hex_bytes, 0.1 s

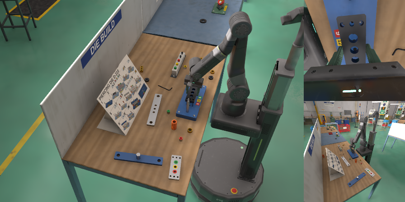R 235 1405 1430, -1 100 1, -95 -1 32, 56. Base. Camera 1493, -1 72 70, 100 2 0

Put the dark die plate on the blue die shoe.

8027FE816800800800957800800800
